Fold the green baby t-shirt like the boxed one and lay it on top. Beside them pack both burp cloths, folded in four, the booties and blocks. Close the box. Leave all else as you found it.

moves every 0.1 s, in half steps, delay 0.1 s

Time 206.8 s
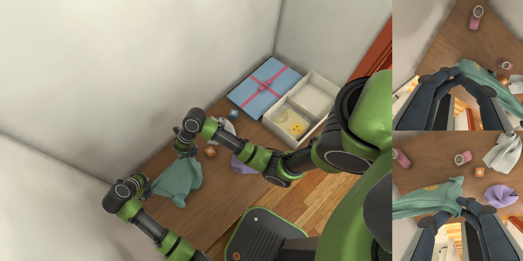C563 R454739337500600500581501558000t500495646i512506648m488504647e540712308 L411739299500600500528500596000t500501645i512496646m488499646e470706229

R474380528 L476380529
R478386526 L478384526
R482396521 L480394523
R487414518 L485414516
R490434513 L490436513
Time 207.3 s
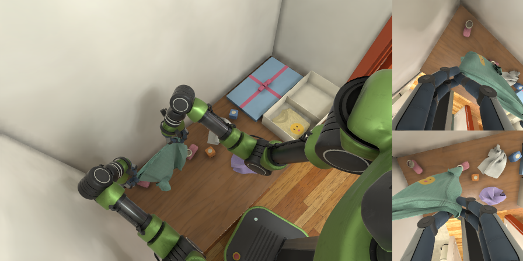C563 R449714344500600500581501558000t500495646i512506648m488504647e526705317 L406714306500600500528500596000t500502645i512495646m488499646e459698239

R495460506 L495462506
hold
hold
hold
hold
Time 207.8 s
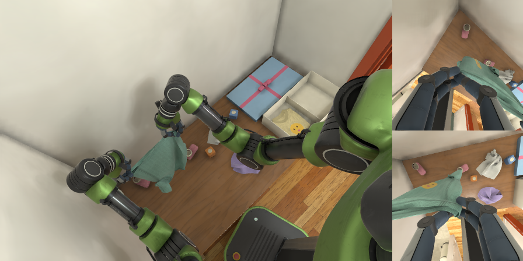C563 R447706346500600500581500558000t500495646i512506648m488504647e521702320 L404706308500600499528501596000t500502645i512495646m488499646e456694242

hold
hold
hold
hold
hold
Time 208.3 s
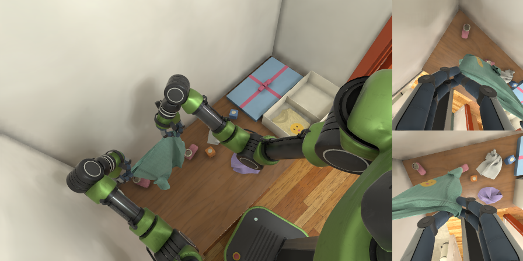C563 R447706346500600500581500558000t500495646i512506648m488504647e521702320 L404706308500600499528501596000t500502645i512495646m488499646e456694242

hold
hold
hold
hold
hold
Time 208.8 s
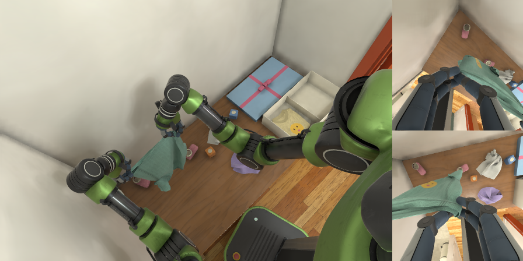C563 R447706346500600500581500558000t500495646i512506648m488504647e521702320 L404706308500600499528501596000t500502645i512495646m488499646e456694242

hold
hold
hold
hold
hold
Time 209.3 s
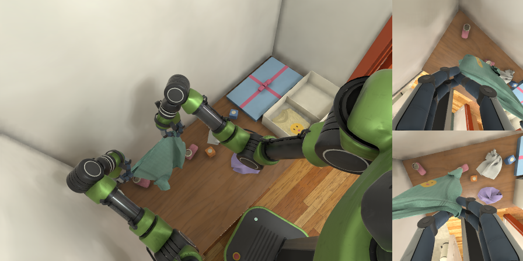C563 R447706346500600500581500558000t500495646i512506648m488504647e521702320 L404706308500600499528501596000t500502645i512495646m488499646e456694242

hold
hold
hold
hold
hold
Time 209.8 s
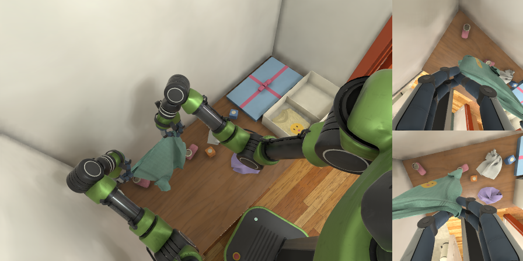C563 R447706346500600500581500558000t500495646i512506648m488504647e521702320 L404706308500600499528501596000t500502645i512495646m488499646e456694242

hold
hold
hold
R515500484502500501500 L515498484503498502500
R527500468505500504500 L530500467505498504500
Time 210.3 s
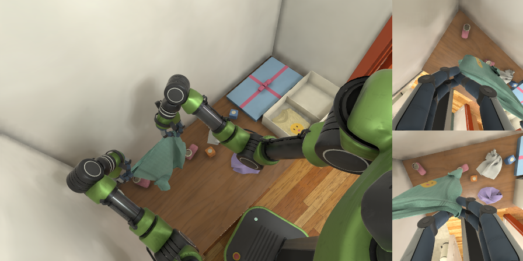C563 R447706346500600500581500558000t500495646i512506648m488504647e521702320 L404706308500600499528500596000t500502645i512495646m488499646e456694242

R546504445506500505500 L548504446506500505500
R560506430510500507500 L560508433507500508500
R566512422508500509500 L569512424508500509500
R567516420508500509500 L570516423510500510500
R567522423508500509500 L570520423511500508500
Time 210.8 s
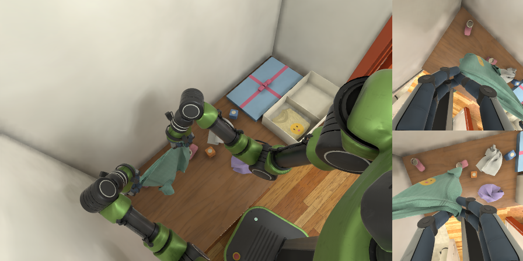C563 R457707333495600505581501558000t500495646i512506648m488504647e531708312 L415707296495600505528497596000t500501645i512495646m488499646e465703233

R567524423510500507500 L568524426510500507500
R566528425510500507500 L568528426508500506500
R566528425510500507500 L568530426507500508500
R568530426 L568530426
R568532426 L568532426503500502500
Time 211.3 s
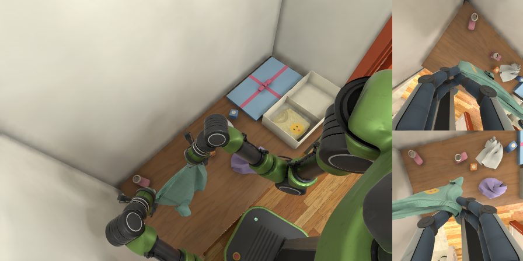C563 R471713317489599513581502558000t500495646i512506648m488504647e551714300 L429713280489599512528491596000t500501644i512495646m488499646e483712217

R565538429500500503500 L565538429502500501500
R560546437 L558546436502500501500
R537560460 L536560462
R510572490500500500500 L510572490
R482576521 L482576521498500499500
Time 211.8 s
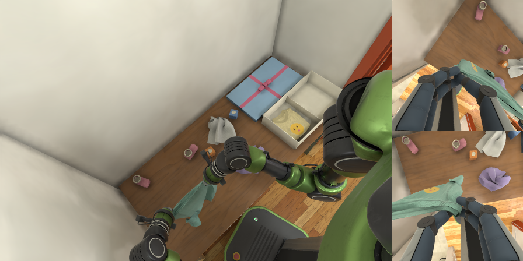C563 R483723304487598513581502558000t500495646i512506648m488504647e574714293 L440723267487598514528490595000t500501644i512495646m488499646e502715203

R462574544498500499500 L462574541497500498500
R452572554 L450572553
R451572556497500498500 L449570554497500498500
R453570552497500498500 L452570554497500498500
R453568552497500498500 L454570551497500498500
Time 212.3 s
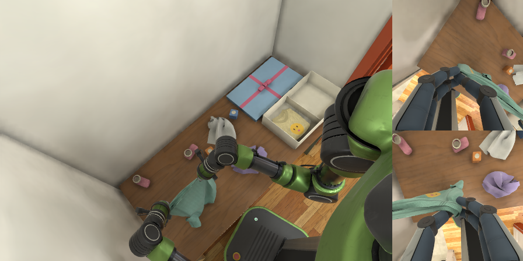C563 R474739314489599512581502558000t500495646i512506648m488504647e573714292 L432739276490599512528492596000t500501644i512495646m488499646e499715204

R456568552497500498500 L456570552497500498500
R453570552497500498500 L456570552497500498500
R453570552495500496500 L453570552497500498500
R452570554495500496500 L453570552497500498500
R452570554495500496500 L452570554495500496500
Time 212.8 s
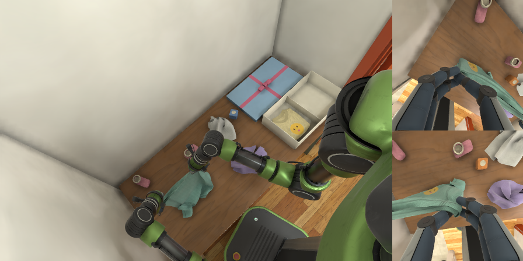C563 R464755325492599509581502558000t500495646i512506648m488504647e562715296 L422755288492599508528494596000t500501644i512495646m488499646e489714212

R452570554495500496500 L452568554495500496500
R452568554495500496500 L453568552495500496500
R454568555495500496500 L453568552495500496500
R453568552494500495500 L453568552495500494500
R453568552494500495500 L452568554495500494500
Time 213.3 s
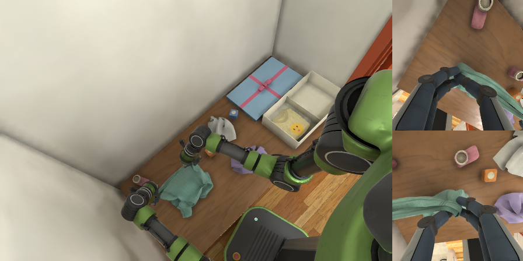C563 R453770337496600504581501558000t500495646i512506648m488504647e548714303 L411770300496600504528497596000t500501644i512495646m488499646e477710224

R456564549494500495500 L454564551494500495500
R460558547496500495500 L459558544495500496500
R468546536496500495500 L469546534497500498500
R477532528 L479532524497500498500
R488518516 L489518512
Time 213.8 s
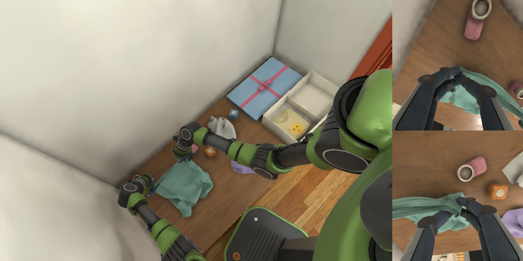C563 R444783347500600500581500558000t500495646i512506648m488504647e532709313 L402783310500600500528500596000t500501644i512495646m488499646e460698238

hold
L501500498
hold
hold
R501498498
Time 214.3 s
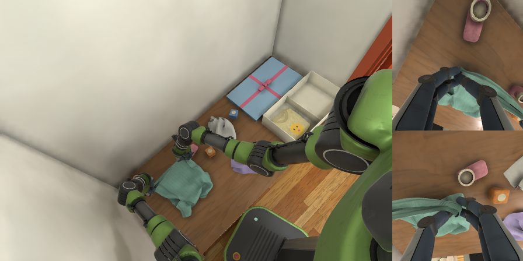C563 R443785349500600500581500558000t500495646i512506648m488504647e529707315 L401785311500600499528501596000t500501644i512495646m488499646e456693243

R495498496
R488500493 L502502501
R477502488 L502504501
R466504485 L500506503
R459504482 L500508503
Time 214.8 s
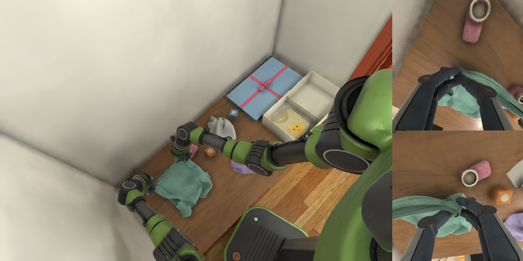C563 R440786348500600500581500558000t500495646i512506648m488504647e528706316 L401786312500600499528501596000t500501644i512495646m488499646e455693243

R456504479 L499510504
R456504479 L501510506
R460504480 L502508504
R466504482 L503506502
R475502486 L503504500
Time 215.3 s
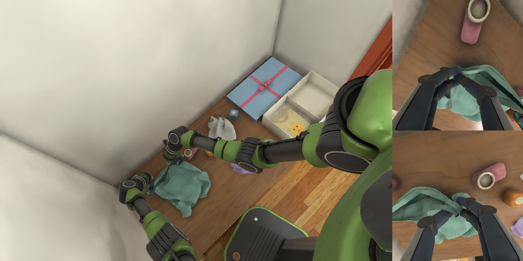C563 R431787344500600500581500558000t500495646i512506648m488504647e519702317 L400789313500600499528501596000t500501644i512495646m488499646e451688247

R483502490
hold
hold
L505496496
R503496500
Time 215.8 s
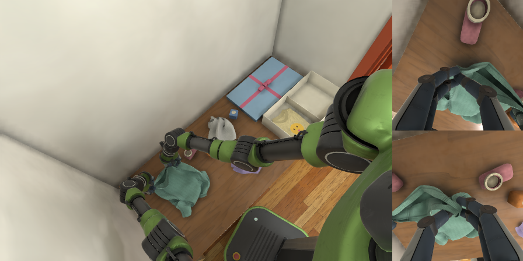C563 R428788342500600500581500558000t500495646i512506648m488504647e515700318 L400789313500600499528501596000t500501644i512495646m488499646e449685249

hold
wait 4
Rt500521487i500483491m500484491 Lt500483489i500513493m500511493
Rt500504495i500498496m500500497 Lt500500497i500499498m500496499
Rt500484499i500511499m500515500 Lt500517500i500488499m500485500
Rt500478500i500517499m500521500 Lt500522501i500482500m500479501
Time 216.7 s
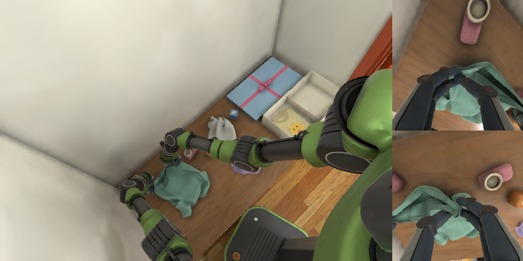C563 R428788343500600500581500558000t500492644i512508646m488508646e515700318 L400789313500600499528501596000t500505643i512493645m488494645e449684249

Rt500475501i500523500m500523500 Lt500524502i500479502m500479502
Rt500487501i500515501m500514500 Lm500485501
Rm500506500
Ri500502500
hold
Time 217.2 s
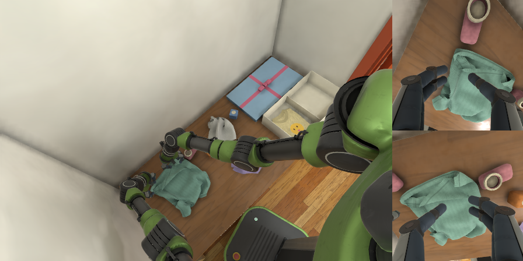C563 R428788343500600500581500558041t500470646i512528647m488528646e515700318 L400789313500600499528501596039t500529645i512473647m488472647e449684249

Rt500501500
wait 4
R501490498 L504488498
R503476500 L504474498
R504456501 L505454496
R509438502 L505434496
R512426501 L506424495
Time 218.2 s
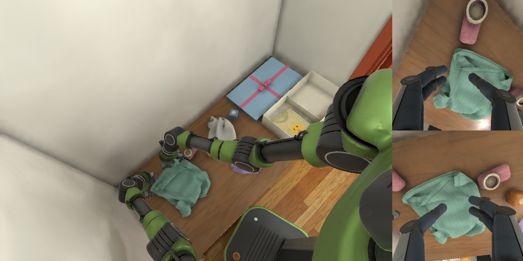C563 R428783343500600500581500558040t500471646i512528646m488528646e518701317 L400785314500600499528501596040t500529645i512472647m488472647e455692244

R517420500 L509420492
R525426496 L512426487
R532434494 L518434479
R534448491 L521448476
R531462488 L520460477
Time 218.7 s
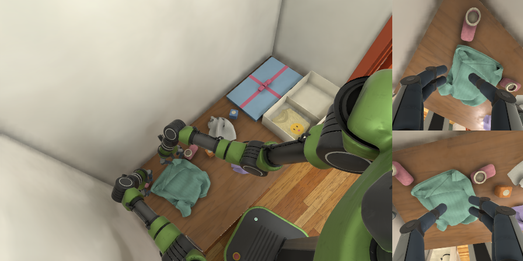C563 R432769343500600500581500558040t500471646i512528646m488528646e524705314 L402771312500600499528501596040t500529645i512472647m488472647e461699238

R523474490 L515474484
L509486492
hold
L501498498
hold
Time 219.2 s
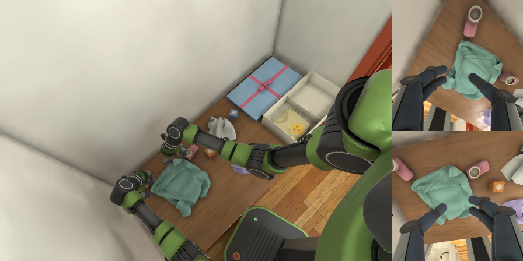C563 R436764341500600500581500558040t500471646i512528646m488528646e528707313 L404765308500600499528501596040t500529645i512472647m488472647e465702235

hold
R518500489500502500500t500505500i500497500m500496500 L516500489502508501500t500496500i500504500m500504500
R536504479500506500500t500512500i500489500m500488500 L533504480500518500500t500488500i500512500m500512500
R556510465500510500500i500489500 L551510468500530500500t500491500i500508500m500508500
R570516457499512502500t500506500i500494500m500495500 L564516461500538500500t500494499i500505499m500505499
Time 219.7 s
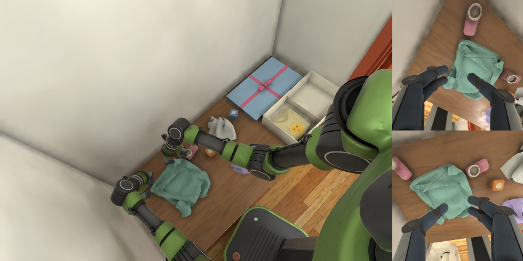C563 R438764340500600500582500557031t500476646i512525646m488524647e530708311 L406766307500600500532500595031t500525645i512476647m488476647e466703234

R573524452500512500500t500503500i500496500m500497500 L571522455500542500500t500498500i500503500m500503500
R572530451500514500500t500505498i500498499m500497499 L574528455501544498500t500495499i500505499m500504499
R564534451500514500500t500501500i500498500m500498500 L571532458501544498500t500487495i500511497m500510497
R560538450500514500500 L570536460500546500500t500498500i500502500m500502500
R553542450500514500500 L569540461498546499500t500493498i500506499m500506499
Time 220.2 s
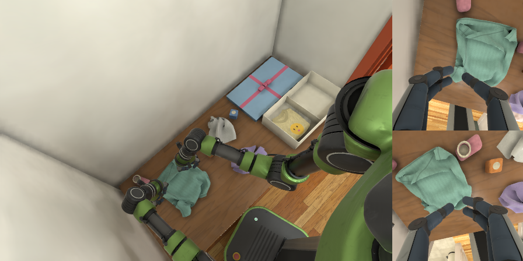C563 R452769330500600500587500549015t500485645i512517646m488516646e546713303 L420771299500600500559500581011t500514644i512486645m488485645e475708227

R548548449500514500500t500499500 L570546463498544499500t500506503i500496502m500497502
R544556451500514500500 L569554464498544499500
R543564452500512500500 L568560466500544500500
R540566457500512500500 L563560470500542500500
R533564462500512500500 L558560473500538500500
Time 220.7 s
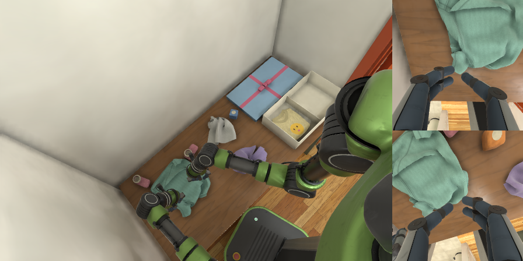C563 R462780320500600500592500540016t500483645i512516646m488516646e559715297 L435781291499600500582501557014t500516645i512485647m488485647e482711222

R526554469500510500500 L546550479500530500500i500499500
R520544477500508500500 L535540484500524497500
R511526488 L520522490
L509510494
R502502497 L504502498500502500500
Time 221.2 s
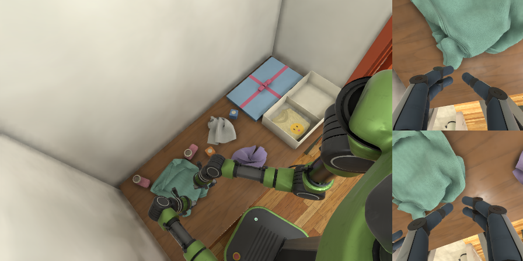C563 R467792314500600500594500534016t500483645i512516646m488516646e564715295 L444792286500600500593500538015t500517645i512484647m488485647e485712220

L501500498
hold
hold
R504520505500502500500 L501520498500506500500
R506542509500504500500 L501542498500512500500
